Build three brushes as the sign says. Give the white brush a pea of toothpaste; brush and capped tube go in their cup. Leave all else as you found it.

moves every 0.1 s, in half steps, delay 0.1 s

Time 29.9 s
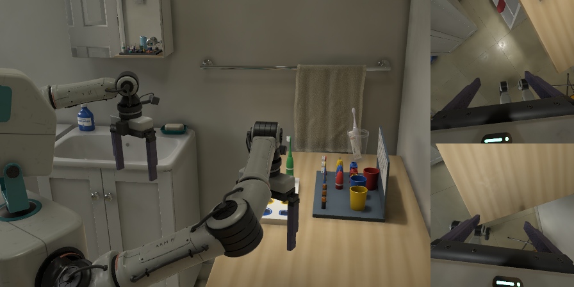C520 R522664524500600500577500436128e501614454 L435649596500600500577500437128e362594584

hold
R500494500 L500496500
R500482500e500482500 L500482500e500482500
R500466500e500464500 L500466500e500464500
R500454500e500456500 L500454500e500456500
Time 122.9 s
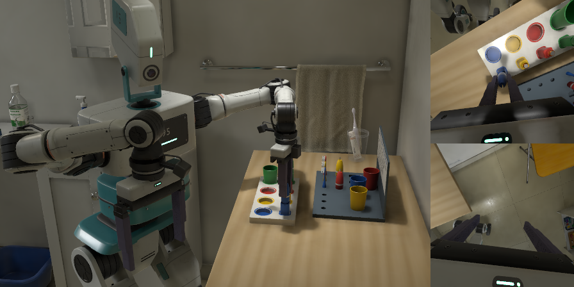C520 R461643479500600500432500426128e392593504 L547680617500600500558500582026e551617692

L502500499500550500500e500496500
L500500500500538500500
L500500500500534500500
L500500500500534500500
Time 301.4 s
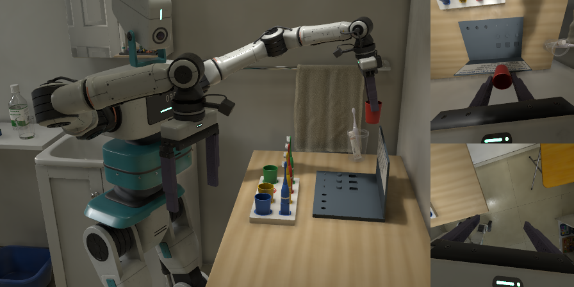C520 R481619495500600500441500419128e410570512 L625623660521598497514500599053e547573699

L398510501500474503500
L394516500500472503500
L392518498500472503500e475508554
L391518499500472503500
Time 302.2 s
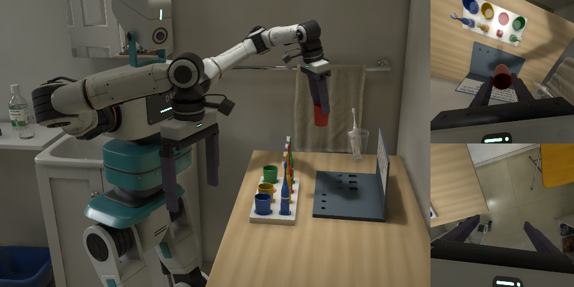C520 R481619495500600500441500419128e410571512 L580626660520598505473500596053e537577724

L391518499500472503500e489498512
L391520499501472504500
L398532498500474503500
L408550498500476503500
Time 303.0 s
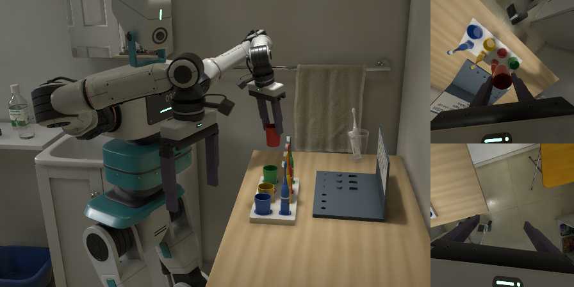C520 R481619495500600500441500419128e410571512 L542645660517598512441500581053e536580726

L487606501500498500500e521546490
L487602501500498500500e521548487
L490590498498498501500e516542488
L493574498e512536490
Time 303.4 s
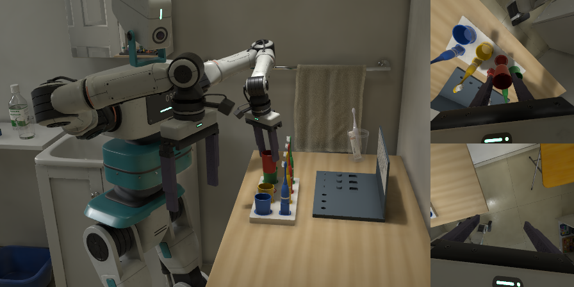C520 R481619495500600500441500419128e410570512 L539669660517598513439499580053e541589723

L497550500e506528495
L498528501
L500512500
hold
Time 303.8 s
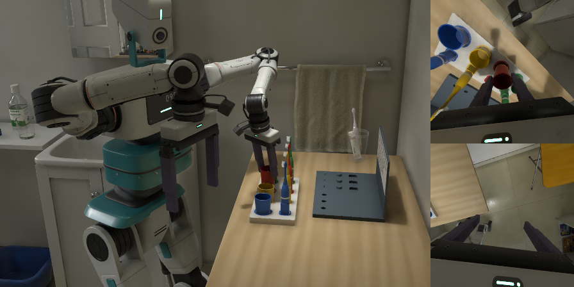C520 R481619495500600500441500419128e410571512 L538681660516598513439499579053e543595722

L500500500
hold
hold
L500500500
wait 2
L500502500
L500506497
L500510497
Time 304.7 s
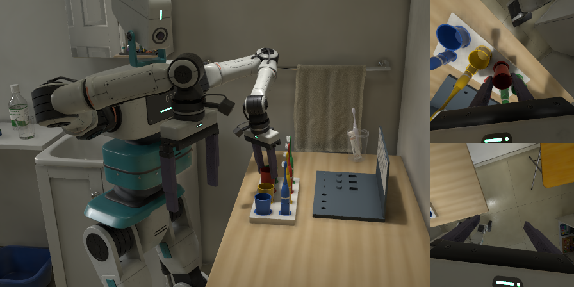C520 R481619495500600500441500419128e410571512 L538682660516598513439500579053e543595722

L499510498
L500510500
L500510500e500514500
L500510500
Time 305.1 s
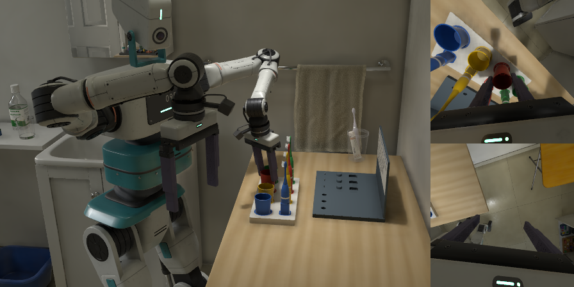C520 R481619495500600500441500419128e410571512 L538684659516598513439500579053e544596721

L500508500
L500508500
L500510500
L500510500
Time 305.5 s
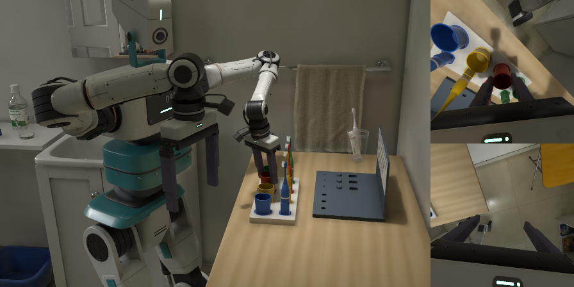C520 R481619495500600500441500419128e410571512 L538686659516598513439500579053e544598721

L500510500
L500508500
L500504500
hold
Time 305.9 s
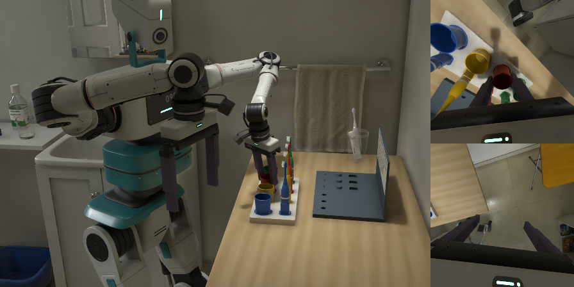C520 R481619495500600500441500419128e410571512 L538688659516598513439500579053e544598720

hold
L500500500500498500513
hold
hold
hold
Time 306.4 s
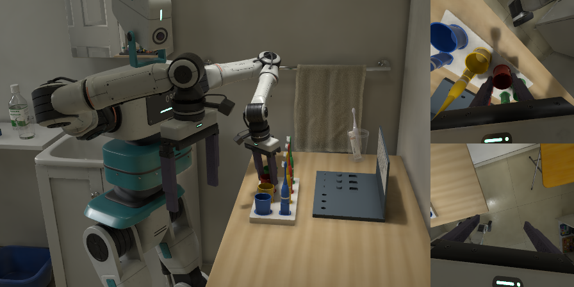C520 R481619495500600500441500419128e410571512 L538688659516598513438500579059e544599720

hold
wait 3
L500472500
L502442499
L504418499
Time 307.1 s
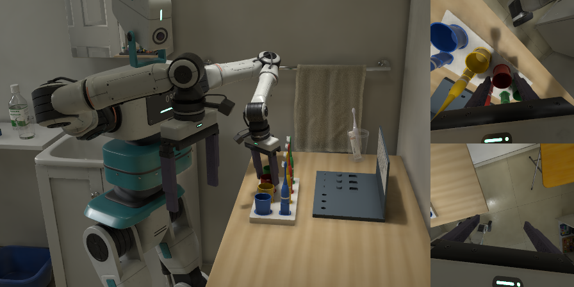C520 R481619495500600500441500419128e410571512 L538686659516598513438500579066e544598721

L509404498502500499500
L511400498
L516400497503498500500e495466504
L524400495503496500500e499464496
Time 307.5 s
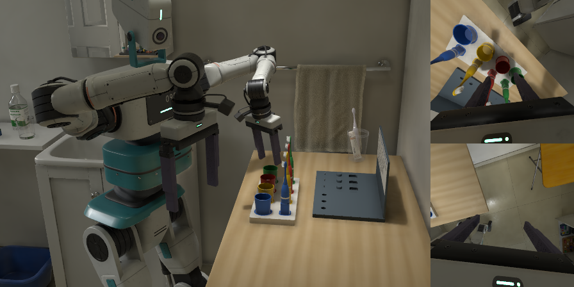C520 R481619495500600500441500419128e410571512 L540666659517598513439500579066e541593724

L537408491503496497500e502466487
L565436489505494496500e507472481
L590464485505490496500
L601484489506488495500
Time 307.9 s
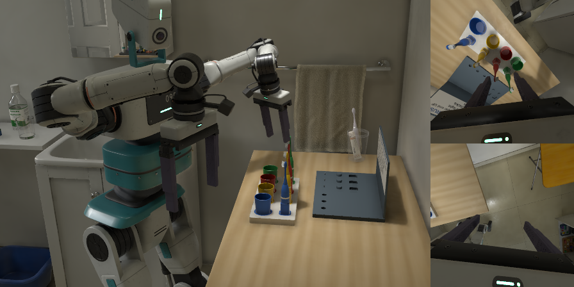C520 R481619495500600500441500419128e410571512 L549647657518597515436500577066e541586722

L604494492508488493474
L605498499508486493500
L606498506508486491500
L607498516506486489500
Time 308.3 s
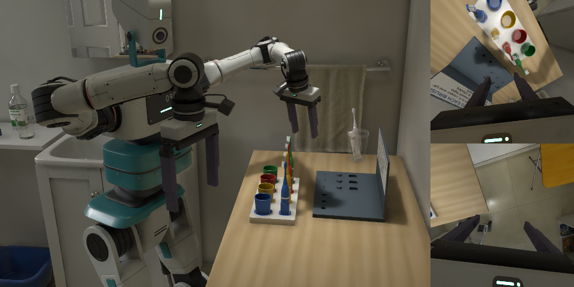C520 R481619495500600500441500419128e410571512 L571644655518596522428498570066e545584714

L604498526506486489500e509494477
L601498537508484488500e506492482
L597496548508484488500
L591498562508484488500
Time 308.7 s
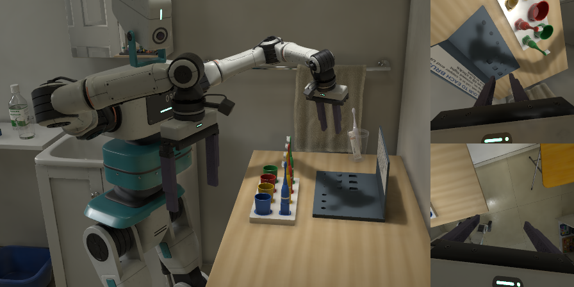C520 R481619495500600500441500419128e410571512 L594643661521593530421499561040e547583709

L581498572507484486500
L571496582507486486500
L560496591508486488500
L551498596508486488500
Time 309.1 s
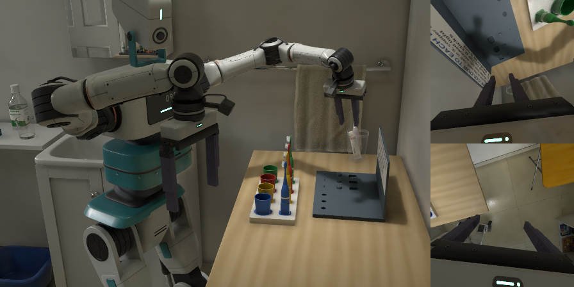C520 R481619495500600500441500419128e410571512 L612642676525590537414503551040e547584709

L544498600508488488500
L532496602506488489500e482504537
L525496602506488489500
L519496605506488489500
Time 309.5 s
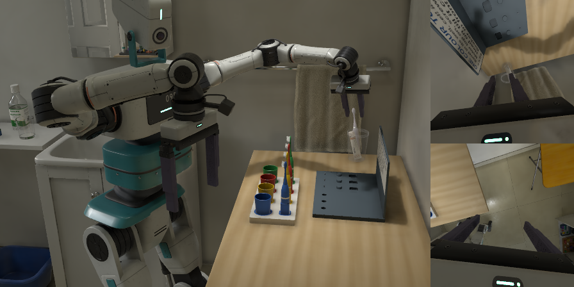C520 R481619495500600500441500419128e410571512 L621642698527585544410507542040e545586716

L514496602505490490500
L508496588503492492500
L505498570505494493500
L502498546
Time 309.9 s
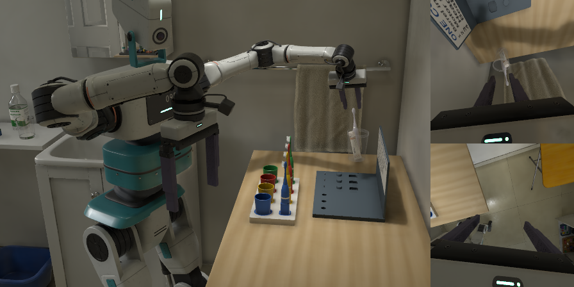C520 R481619495500600500441500419128e410571512 L624641720529582549407512535040e540590725

L501498526502498499500
L501498513500498497500
hold
hold
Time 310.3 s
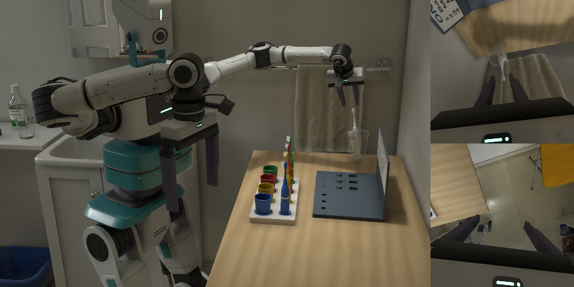C520 R481619495500600500441500419128e410571512 L625640727530581551407514533040e538592728

hold
hold
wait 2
L507518502503492500500
L515536508504486499500
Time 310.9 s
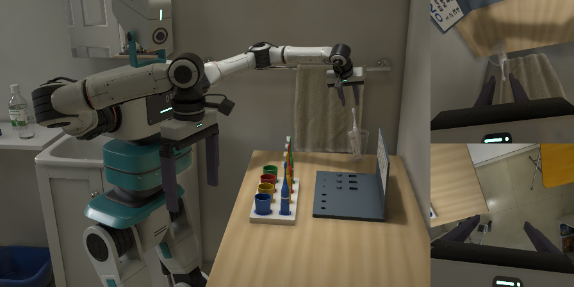C520 R481619495500600500441500419128e410571512 L625640727531580551407514533040e538592728

L520550520504490499500
L522556534
L521558540
L521558540
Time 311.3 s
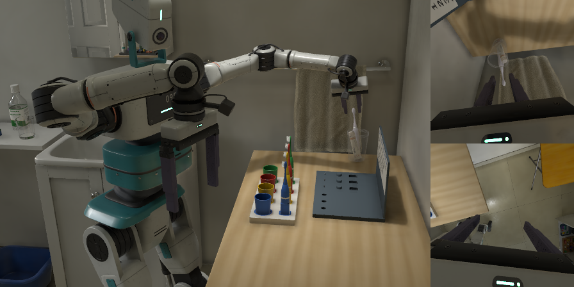C520 R481619495500600500441500419128e410571512 L629651732527579555405514527040e541593724

L521558540
L520556538
L516548534
L514536525
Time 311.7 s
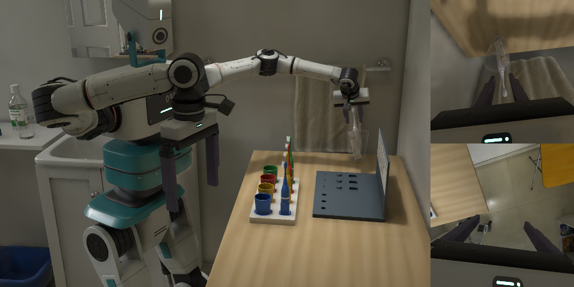C520 R481619495500600500441500419128e410571512 L633664741527579555405513527040e543597721

L509518513
hold
hold
L500500500500500500460
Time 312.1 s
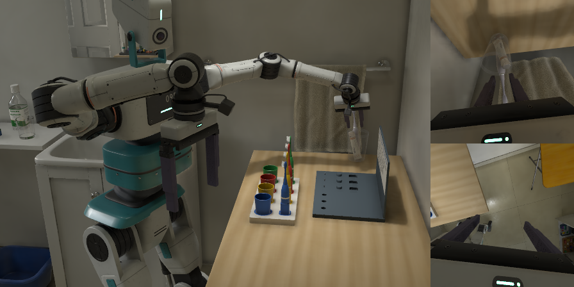C520 R481619495500600500441500419128e410571512 L635668744527579555405514527040e545599719

hold
hold
hold
L499500498
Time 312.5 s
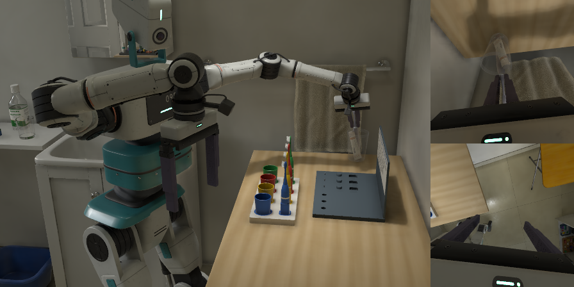C520 R481619495500600500441500419128e410571512 L635668744527579555405514527010e545599719

Le497492500
hold
hold
hold
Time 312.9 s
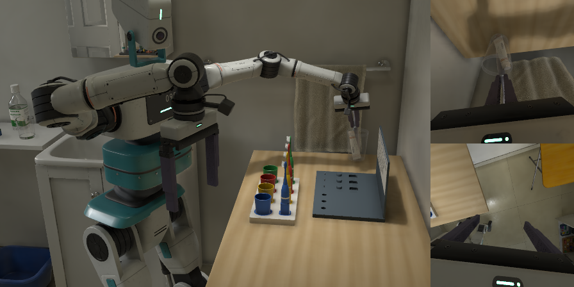C520 R481619495500600500441500419128e410570512 L635668744527579555405514527010e545598719

L498474501
L496444501
L492422507
L489410509
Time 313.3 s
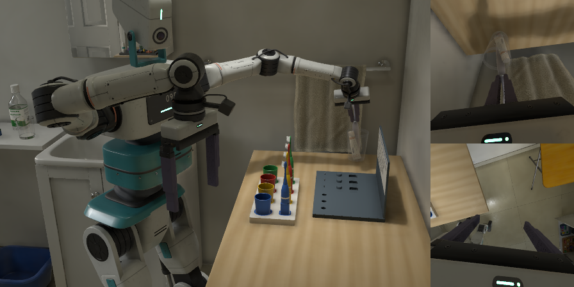C520 R481619495500600500441500419128e410571512 L634660744527579555405514527010e543596721

L482390500499510508500
L470380484499522520500
L453412437495534528500
L442456394492542533500
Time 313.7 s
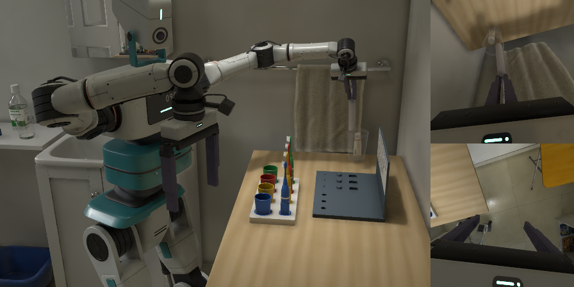C520 R481619495500600500441500419128e410571512 L629637742526583550408505538010e540590725

L442480381493546535500e499484498
L444488384490550535500e502480493
L446492388489550533500
L446492388488552532500
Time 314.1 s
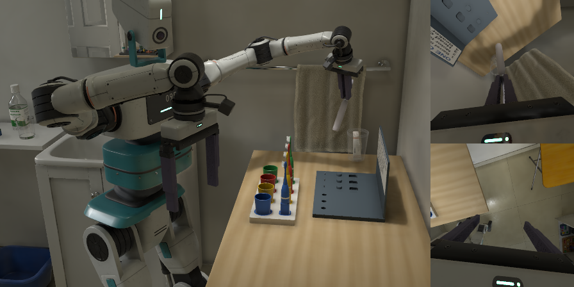C520 R481619495500600500441500419128e410570512 L617632717519591537428488569010e538587726

L447492387485554529500
L446490386485554526500
L444490387484554524500
L444490387483554523500e509482479
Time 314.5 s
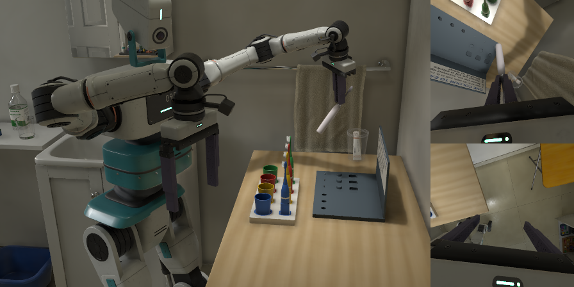C520 R481619495500600500441500419128e410570512 L605629693512597521465484592010e540585724

L446490386483554520500e509482477
L446490386480556517500e512484474
L446490388479556516500
L446488388479556513500
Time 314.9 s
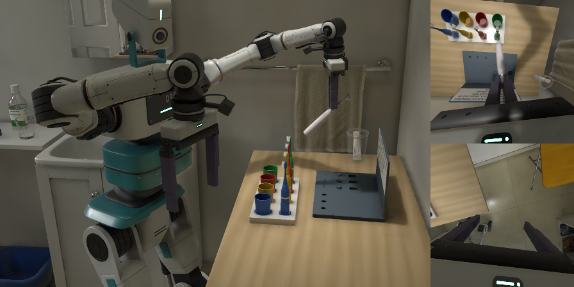C520 R481619495500600500441500419128e410571512 L593626668504600505507495600010e542581719

L446488388477556510500
L447486387475556508500
L446488388476554505500
L446488388476554503500e512492468
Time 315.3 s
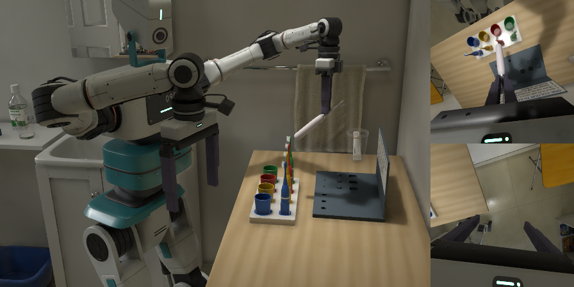C520 R481619495500600500441500419128e410571512 L581623644496599488548513587010e545580713

L447486390473554499500e512492465
L447486390472554498500e514498461
L447488390470552496500e514502461
L447492390469552495500e514504458
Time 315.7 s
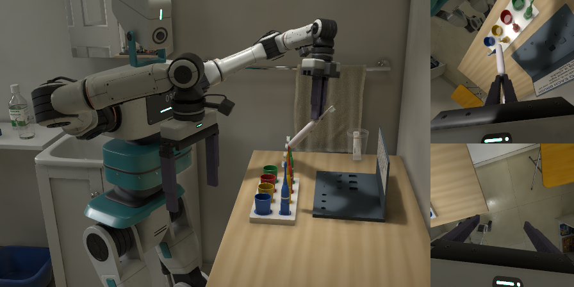C520 R481619495500600500441500419128e410571512 L569621619488595472579526556010e547579705

L448506394469550492500e514512461
L451526397471546491500e515522463
L457550408472540490500e515532471
L460570418474536491500e515540474
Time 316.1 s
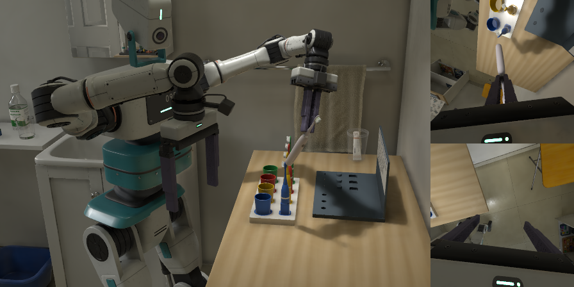C520 R481619495500600500441500419128e410571512 L558624596481588457594529517010e551581696

L463578421475534490500
L464580422474532488500
L462580422474532485500
L464580422474530485500
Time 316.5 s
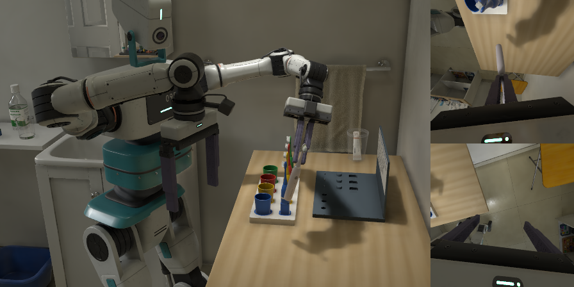C520 R481619495500600500441500419128e410570512 L549641578475581447597521486010e554590689

L464580422474530485500
L467580428474528485500
L476572444478520487500
L484560463486512491500
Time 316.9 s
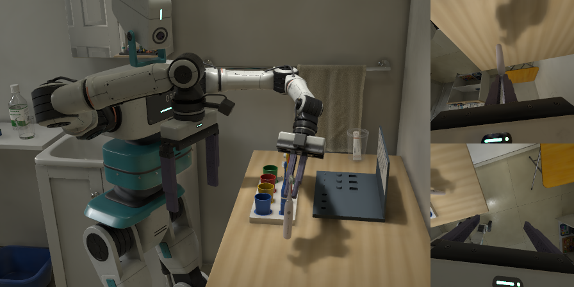C520 R481619495500600500441500419128e410570512 L541658562471573438592505462010e555603680

L491542481493506495500
L496526493497502497500
L500512497
L500506500500500500500
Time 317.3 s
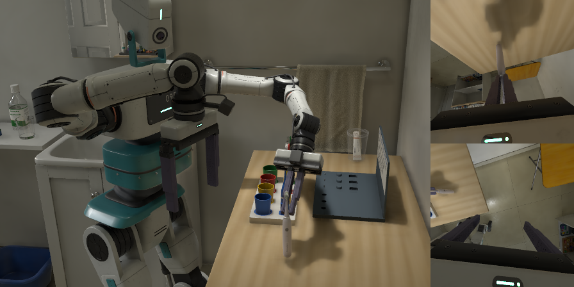C520 R481619495500600500441500419128e410570512 L540666558471571436591499458010e554610676

hold
hold
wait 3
L503502500498498501500
L504504499498494501500
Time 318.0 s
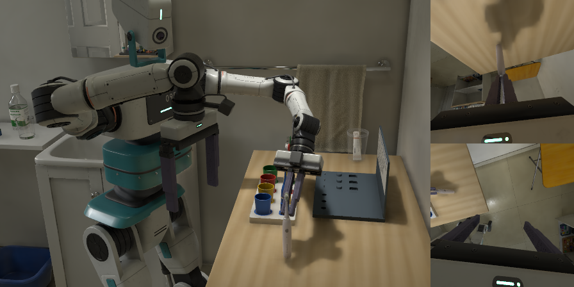C520 R481619495500600500441500419128e410571512 L540666558471571436591500458010e554610676

L504508499498494501500e501494504
L503510500498496501500e501494502
L500510500e500502500
L500510500e499508498
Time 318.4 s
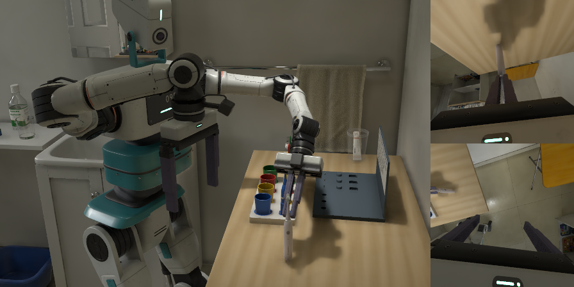C520 R481619495500600500441500419128e410571512 L541668558472570434592500461010e554610677

L500508500
hold
hold
L500504500501500502530
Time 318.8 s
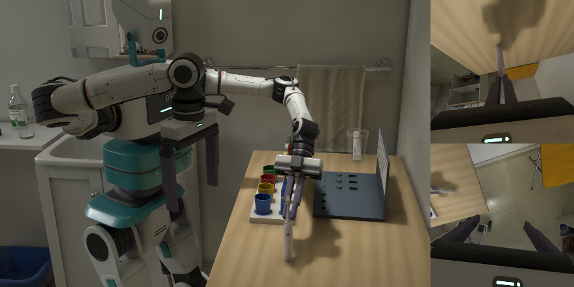C520 R481619495500600500441500419128e410570512 L541669558472569434592500462010e554611677

hold
L500504500502500499500
hold
hold
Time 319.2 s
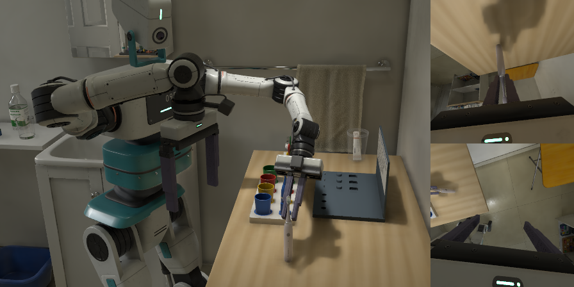C520 R481619495500600500441500419128e410570512 L541670558472570434592500462027e554611677

hold
hold
hold
hold
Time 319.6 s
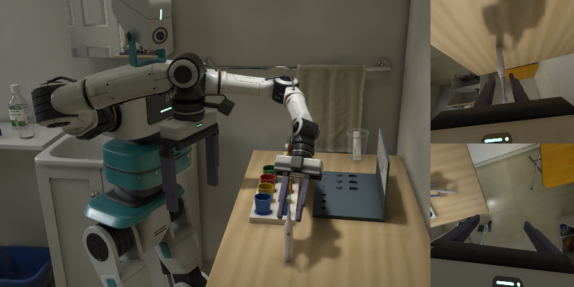C520 R481619495500600500441500419128e410571512 L541670558473570434592500462040e554611676

hold
hold
hold
hold
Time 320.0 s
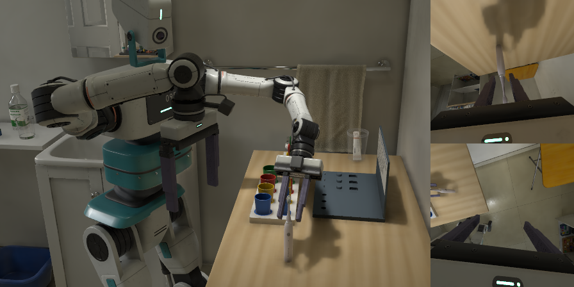C520 R481619495500600500441500419128e410570512 L541670558473570434592500462040e554611676

hold
hold
hold
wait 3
L503482513
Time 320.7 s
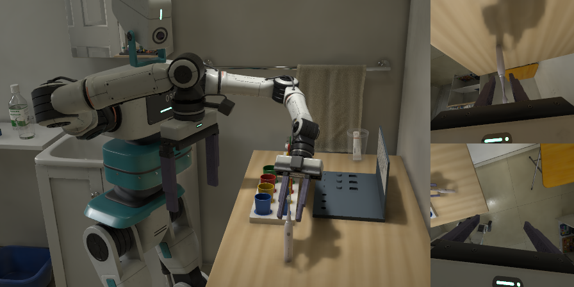C520 R481619495500600500441500419128e410570512 L541670558473570434592500462040e554611676

L508464525
L511458528
L512466526501498502500
L520482538508490506500
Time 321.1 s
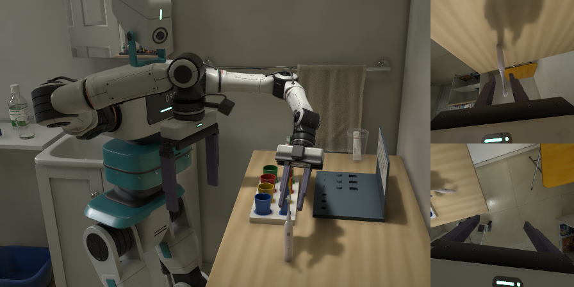C520 R481619495500600500441500419128e410570512 L542663563473570434592500462040e555608681

L530496556516480512500
L540504579524470519500
L551502596528460523500
L555504603530454522500
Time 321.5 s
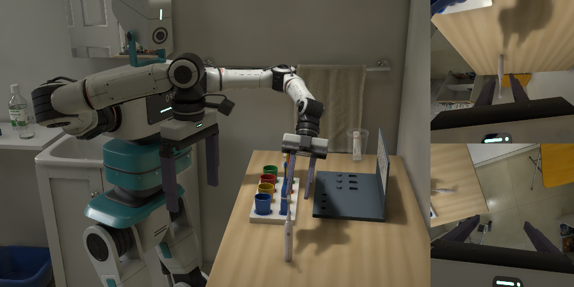C520 R481619495500600500441500419128e410571512 L550662577477576439597515481040e554604690

L555504606528454520500e484472561
L555504606528454520500
L556504608529452518500
L558504606527450516500
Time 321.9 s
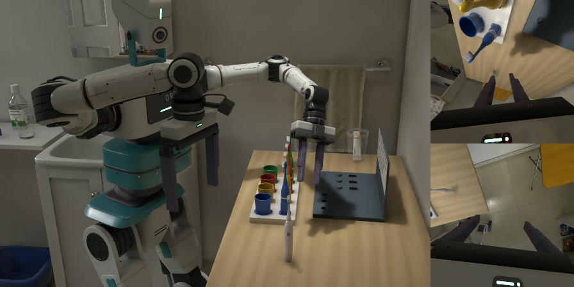C520 R481619495500600500441500419128e410570512 L562662601484585450593530521040e551599705

L556502605526450515500
L556504605525448513500
L555504606523446512500
L556502608523446509500
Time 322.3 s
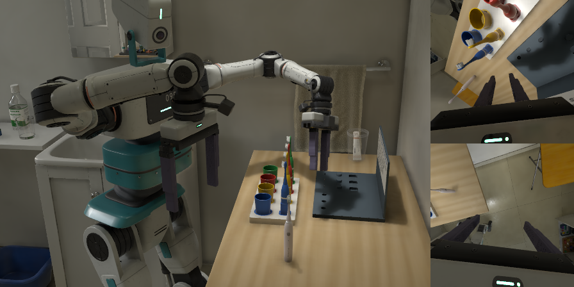C520 R481619495500600500441500419128e410570512 L575663624492592461573532561040e546597716

L558502606522446507500e481492530
L556502605521446506500e479494531
L558500606520446504500e481498527
L556500608517444501500
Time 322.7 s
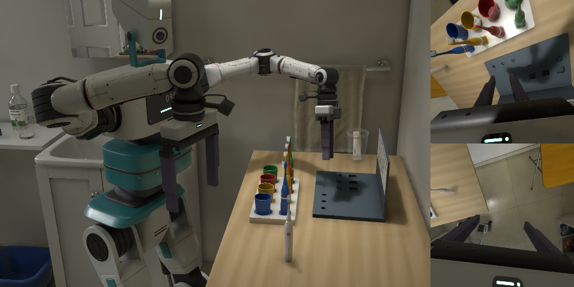C520 R481619495500600500441500419128e410571512 L587663648500597475539523589040e541596724

L555502606516444500500
L556502605514444498500
L558500606516442497500
L556500608515442495500
